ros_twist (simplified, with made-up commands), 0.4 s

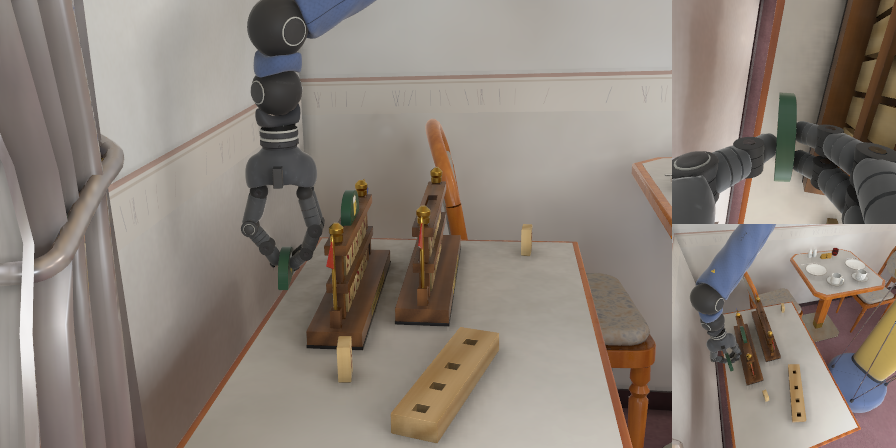R 929 -391 114, 1 -1 -100, -99 17 -1, 11, tips 0 -16 176, 15 17 178, -15 16 178. Base. Camera 978 854 541, -10 -95 -29, -99 12 -5

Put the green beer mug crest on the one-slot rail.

twist: {linear: {x: -0.023, y: -0.008, z: 0.225}, angular: {x: 0.00, y: 0.01, z: -0.01}}
gripper: {position: 0.000}
thumb: {thumb_x: 0.000, thumb_y: 0.000, thumb_z: 0.000}
index: {index_x: 0.000, index_y: 0.000, index_z: 0.000}
middle: {middle_x: 0.000, middle_y: 0.000, middle_z: 0.000}
cmd_vel: {linear: {x: 0.000, y: 0.000}, angular: {z: 0.000}}
